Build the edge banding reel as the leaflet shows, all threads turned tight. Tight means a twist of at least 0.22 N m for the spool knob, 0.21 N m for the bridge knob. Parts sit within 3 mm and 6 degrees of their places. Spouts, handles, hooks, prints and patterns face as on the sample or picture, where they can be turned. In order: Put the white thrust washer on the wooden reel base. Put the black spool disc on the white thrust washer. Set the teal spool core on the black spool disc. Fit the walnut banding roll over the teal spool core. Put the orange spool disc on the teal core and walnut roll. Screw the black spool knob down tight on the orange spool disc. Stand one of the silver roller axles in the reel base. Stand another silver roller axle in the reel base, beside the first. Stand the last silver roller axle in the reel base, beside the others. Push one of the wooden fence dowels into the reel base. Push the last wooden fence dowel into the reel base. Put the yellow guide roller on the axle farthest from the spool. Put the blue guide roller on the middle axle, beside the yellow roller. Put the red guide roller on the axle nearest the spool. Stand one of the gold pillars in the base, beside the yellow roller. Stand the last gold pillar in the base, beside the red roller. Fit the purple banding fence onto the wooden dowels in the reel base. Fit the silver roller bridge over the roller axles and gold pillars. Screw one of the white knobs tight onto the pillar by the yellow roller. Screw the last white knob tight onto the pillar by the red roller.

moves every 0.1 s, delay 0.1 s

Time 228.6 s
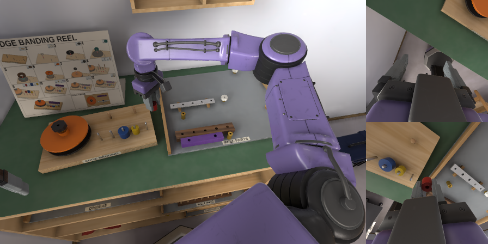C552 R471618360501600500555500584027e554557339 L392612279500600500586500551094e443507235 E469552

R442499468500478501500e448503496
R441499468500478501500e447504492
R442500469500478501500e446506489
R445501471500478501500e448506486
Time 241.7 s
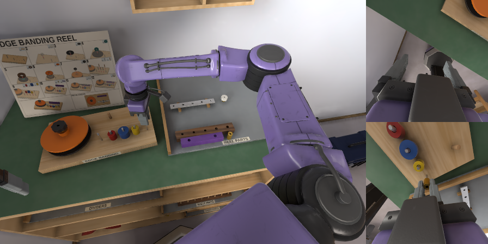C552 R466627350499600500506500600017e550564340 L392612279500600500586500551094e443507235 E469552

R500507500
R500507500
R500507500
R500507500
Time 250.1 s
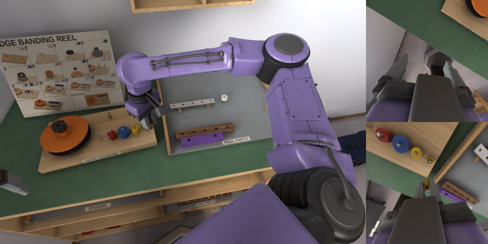C552 R469619340501600500557500582017e552557339 L392611279500600500586500551094e443507234 E469552

R426494497501479501500e428507488
R426495497501479501500e429510482
R428498497501479502500e430513477
R436503497500479501500e437515473
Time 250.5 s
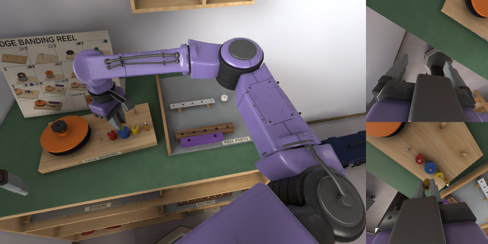C552 R445617339501600500536500593017e528559336 L392612279500600500586500551094e443507235 E469552

R448509498500480501500e447517474
R466514499500483501500e467518482
R482515500501486501500e484515491
R494512502501491501500e493508497
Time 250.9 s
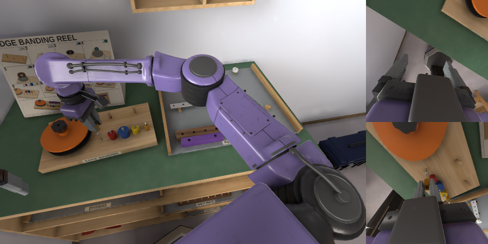C552 R427619338501600499514501599017e510564328 L392612279500600500586500551094e444507235 E469552

Re499505500
hold
R500500500
hold
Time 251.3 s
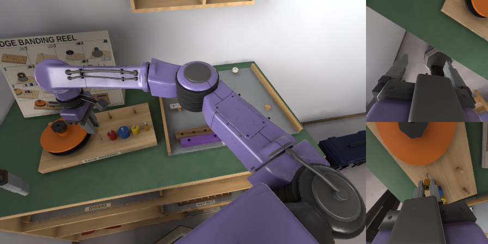C552 R425622339500600500506500600017e508567328 L392612279500600500586500551094e443507235 E469552

R500500500
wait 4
R500500500
R501501501
R501503501
R501505501
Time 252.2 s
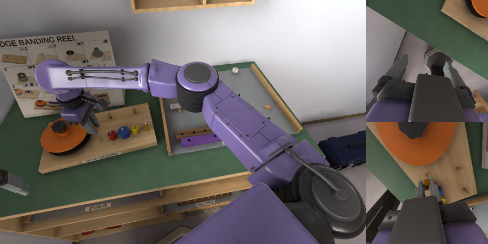C552 R425622339500600500506500600017e508567328 L392612279500600500586500551094e443507235 E469552

R500506500
R500506500
R500506499
R500507500
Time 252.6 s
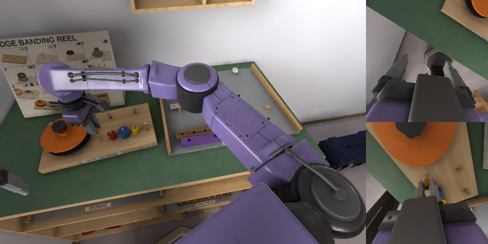C552 R425624339500600500506500600017e508568328 L392612279500600500586500551094e443507235 E469552

R500507500
R500507500
R500506500
R500507500
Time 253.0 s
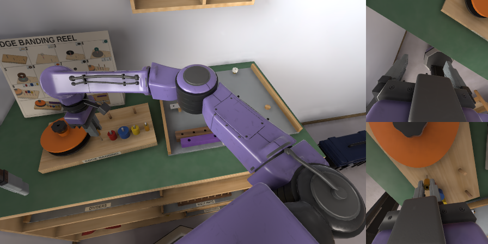C552 R425626339500600500506500600017e508569328 L392612279500600500586500551094e443507235 E469552

R500507500
R500508500
R500507500
R500507500
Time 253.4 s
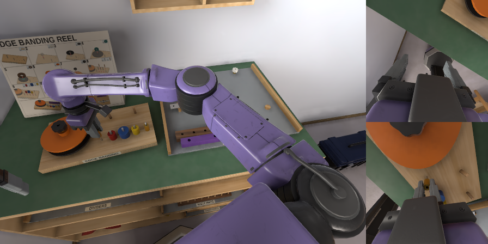C552 R425629339500600500506500600017e508570328 L392612279500600500586500551094e443507235 E469552

R500506500
R500506500
R500506500
R500507500
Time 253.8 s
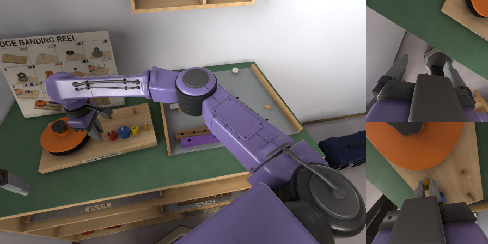C552 R425631339500600500506500600017e508571328 L392612279500600500586500551094e443507235 E469552

R500507500
R500507500
R500507500
R500507500
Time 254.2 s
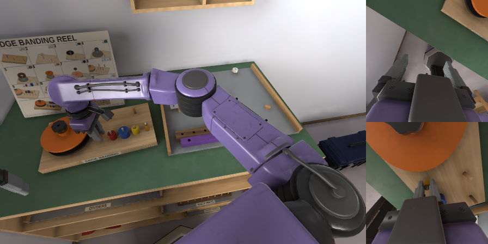C552 R425633339500600500506500600017e508572328 L392612279500600500586500551094e443507235 E469552

R500507500
R500507500
R500505500
R500503500
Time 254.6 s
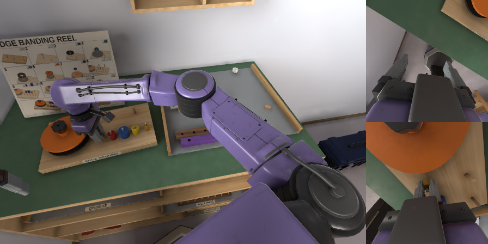C552 R425636339500600500506500600017e508573328 L392612279500600500586500551094e443507235 E469552

hold
hold
R500500500
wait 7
R500500500500500500510
hold
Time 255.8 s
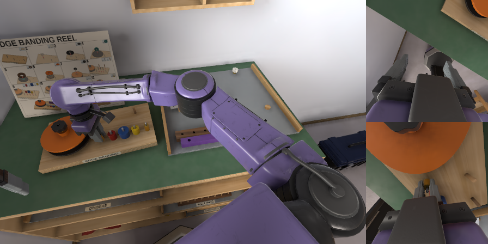C552 R425636339500600500506500600017e508573328 L392612279500600500586500551094e443507235 E469552

hold
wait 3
R500489500
R501479500
R504469500500499500500
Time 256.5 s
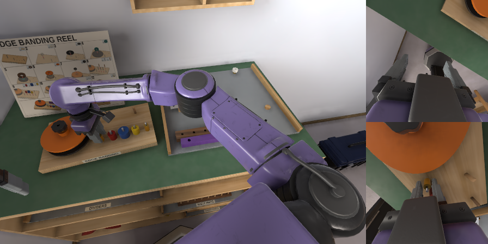C552 R425634339500600500506500600027e508572328 L392612279500600500586500551094e443507235 E469552

R510465500500498500500
R527469500500497500500e529482516
R545475501500496500511e546484524
R561484501500496500500e562488528
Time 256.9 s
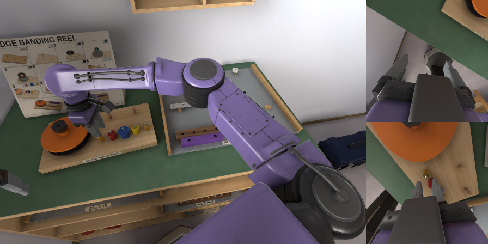C552 R430624339500600500504500600027e512566330 L392612279500600500586500551094e443507235 E469552

R570491501500496500500e569493526
R575497501499496499500e573496521
R576501500499495499500e574500515
R576503500499495499500e574502509
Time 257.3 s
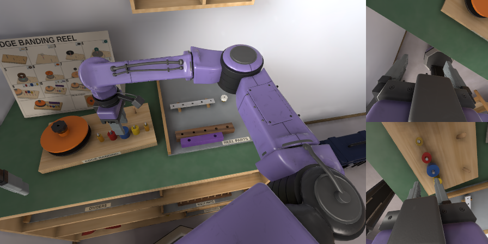C552 R452621339499600501499499600038e533563338 L391612279500600500586500551094e443507235 E469552

R575504500499495499500e573505503
R575505500500495499500
R575506500500495499500
R575507500500495499500
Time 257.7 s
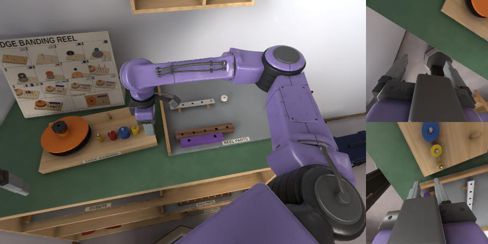C552 R476622339499600501494499600038e557564340 L391612279500600500586500551094e443507235 E469552

R576507500499495499500e573512477
R575508500499495499500e571516471
R574509500499495499500
R566512500500496499500
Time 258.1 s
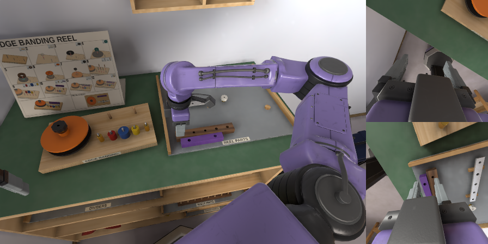C552 R500624339499600500488500599038e582568333 L392612279500600500586500551094e443507235 E469552

R556516499500496499500
R537519499500496499500
R521519499
R508513500500498499500
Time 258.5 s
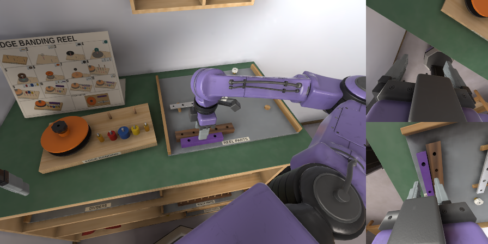C552 R517629339499600500483499599038e599572322 L391612279500600500586500551094e443507235 E469552

hold
R501503500
hold
hold
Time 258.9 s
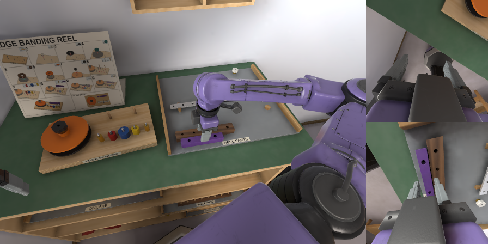C552 R519632339500600500482500598038e601573320 L392612279500600500586500551094e443507235 E469552

hold
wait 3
R500505500
R500511500
R500515500
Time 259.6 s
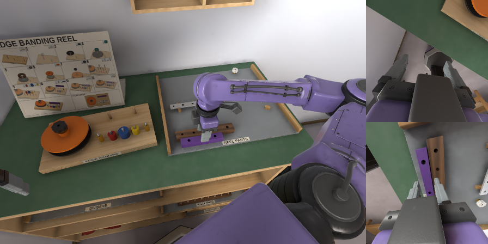C552 R519633339500600500482500598038e601573320 L392612279500600500586500551094e443507235 E469552

R500516500
R500514500
R500510500
R500506500
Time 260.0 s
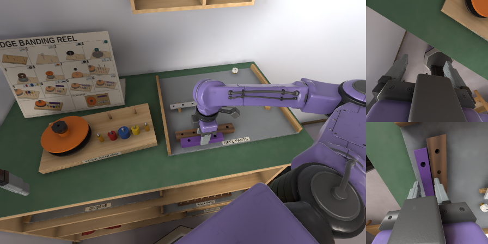C552 R519638339500600500482500598038e600574321 L392612279500600500586500551094e443507235 E469552

hold
hold
hold
R500500500500500500462
hold
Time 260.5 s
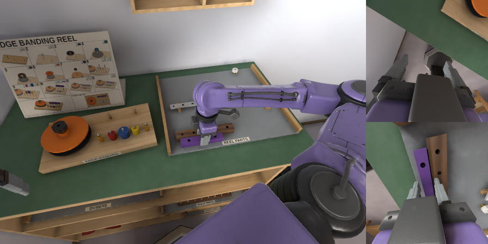C552 R519639339500600500482500598038e600574321 L392612279500600500586500551094e443507235 E469552

R501501500
hold
hold
hold
R500490500
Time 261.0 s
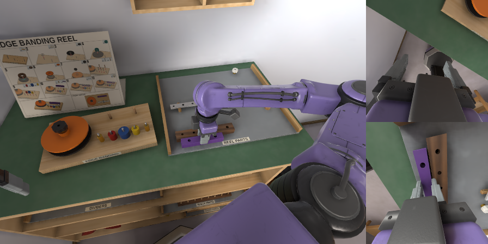C552 R519639339500600500482500598025e600574321 L392612279500600500586500551094e443507235 E469552

R501479500
R500466501
R501459504
R505457517
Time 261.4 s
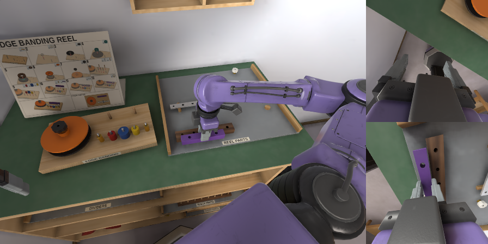C552 R519632339499600500482499598025e601573320 L391612279500600500586500551094e443507235 E469552

R510458532
R515463546
R518468554
R520471558
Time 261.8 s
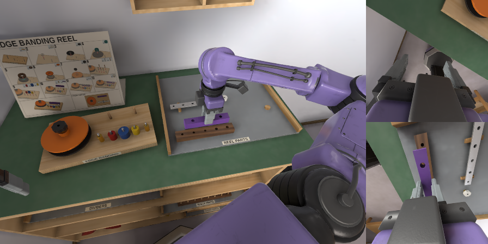C552 R522619349499600500482500598025e601571320 L392612279500600500586500551094e443507235 E469552

R520472559e491496508
R518475555e488496510
R516478548e488497510
R512484537
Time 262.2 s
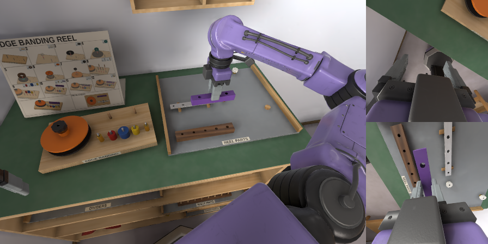C552 R529609368499600500482500598025e599568322 L392612279500600500586500551094e443507235 E469552

R509489525
R505494514
hold
hold
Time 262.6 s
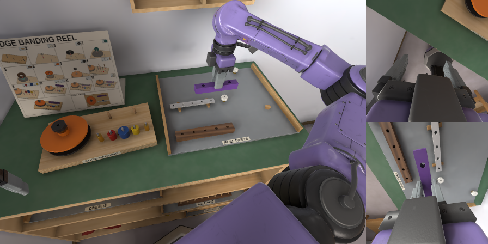C552 R532605376499600500482500598025e596567324 L392612279500600500586500551094e443507234 E469552

hold
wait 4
B500500502
B500500508
B500500516
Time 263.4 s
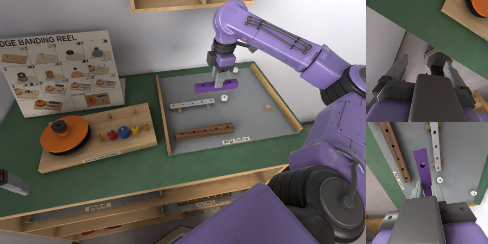C552 R532605376500600500482500598025e596567324 L392612279500600500586500551094e443507235 E469552

B500500525
R498499500 L499500499 B500500533
B500500542
L499500499 B500500549
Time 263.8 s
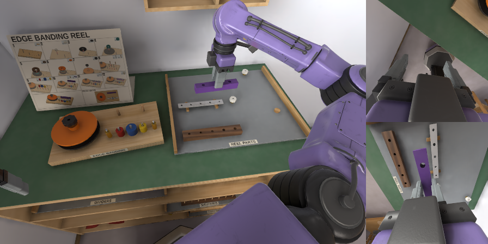C552 R532605376500600500482500598025e595567324 L391612279500600500586500551094e443507234 E469552

B500500555
R499500499 L499500499 B500500561
R499500499500499500500 B500500566
B500500571
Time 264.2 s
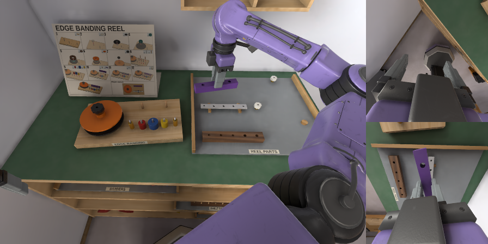C552 R531605377500600500482500598025e595567324 L391612279500600500586500551094e443507234 E469552

R499499500 L500500499 B500500575
R499499500 L500500499 B500500579
B500500581
B500500583
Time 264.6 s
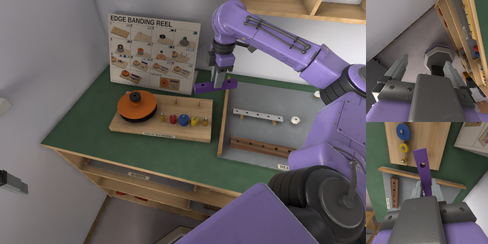C552 R531605377500600500481500598025e595567324 L391612278500600500586500551094e443507234 E469552

B500500583
L500500499 B500500583
B500500581
B500500579
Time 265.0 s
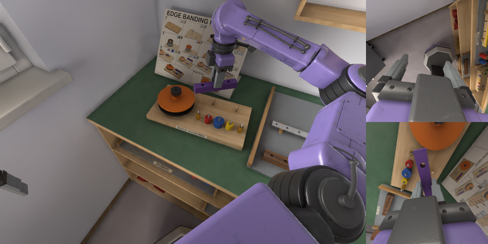C552 R531605377500600500481500598025e595567325 L391612278500600500586500551094e443507234 E469552

B500500576
B500500573
B500500568
B500500562
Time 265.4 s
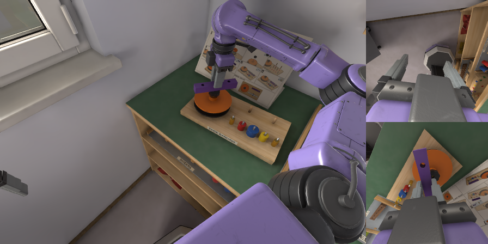C552 R531605377500600500481500598025e595567325 L391612278500600500586500551094e443507234 E469552

B500500556
B500500549
R501500499 L500500501 B500500542
B500500534
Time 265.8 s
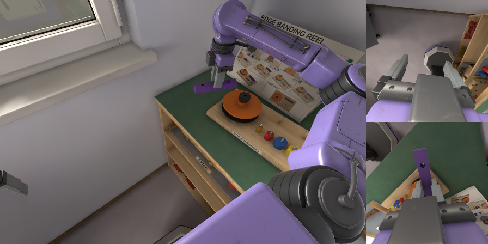C552 R531605377500600500481500598025e595567325 L391612278500600500586500551094e443507234 E469552

R502500500 L501500501 B500500527
B500500518
B500500509
R502499500500501500500 L501499501 B497500502
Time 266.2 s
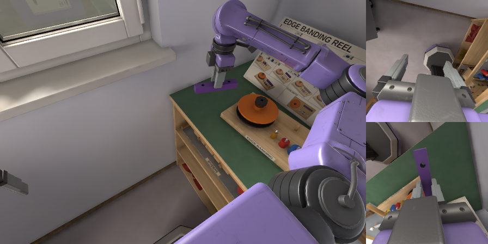C552 R532605377500600500481500598025e596567324 L391612279500600500586500551094e443507234 E469552

B489500500
B476500500
R501498497 B464500500
B454500499
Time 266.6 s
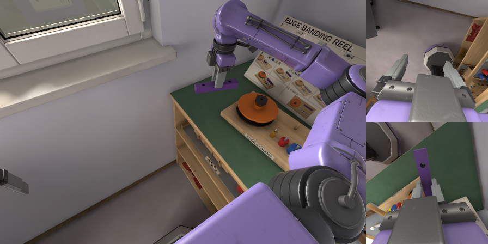C552 R532606376500600500482500598025e596567323 L392612278500600500586500551094e444507233 E469552

B446500499
B439500499
B436500499
B435500499
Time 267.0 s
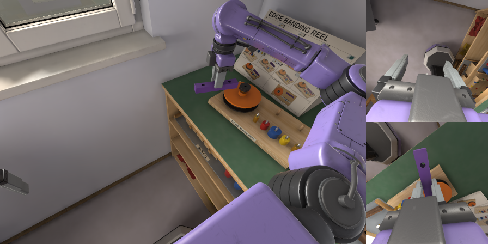C552 R532606376500600500482500598025e596567324 L392612279500600500586500551094e443507234 E469552

B437500500
B441500500
B448500500
L499501501 B457500500
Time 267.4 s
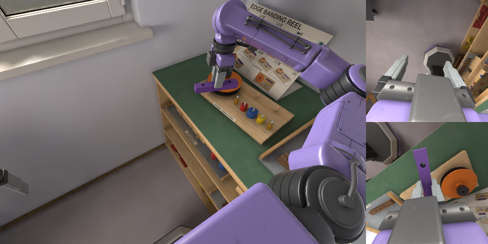C552 R532605377500600500482500598025e595567325 L391611279500600500586500551094e443507235 E469552

B468500500
B480500500
B492500498
B499500489
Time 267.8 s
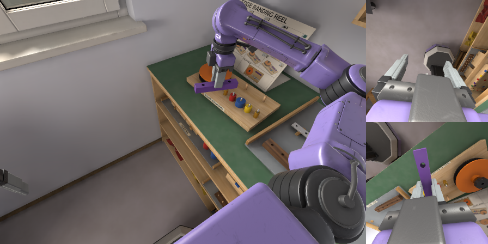C552 R531605377499600501482499598025e595567325 L391611279500600501586500551094e443507235 E469552

B501500472
R502500500 B500500454
L503498500 B500500444
L503498500 B500500442
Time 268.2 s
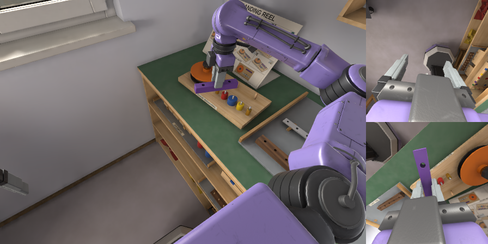C552 R532606376500600500482500598025e596567324 L392612279500600500586500551094e444507234 E469552

B500500450
B500500465
L498501499 B500500485
R497499499 L498501498
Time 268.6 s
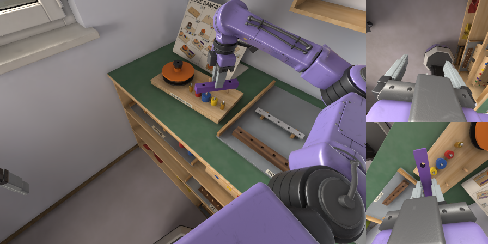C552 R532605376499600500482500598025e596567324 L392611279500600500586500551094e443507234 E469552

hold
L499500499
hold
hold
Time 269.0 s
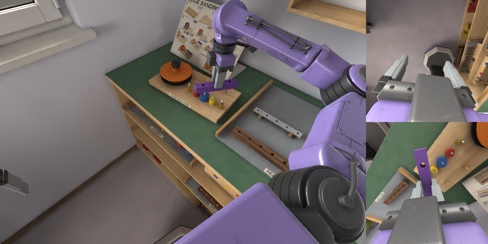C552 R532605376500600500482500598025e596567324 L392612279500600500586500551094e443507235 E469552

hold
R500500500
hold
hold
hold
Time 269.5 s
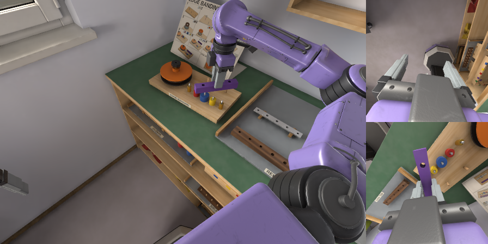C552 R532605376500600500482500598025e596567324 L392612279500600500586500551094e443507234 E469552

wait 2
R501501504500507500500
R502503510500514500500
R505506518500519500500
R507508526500521500500
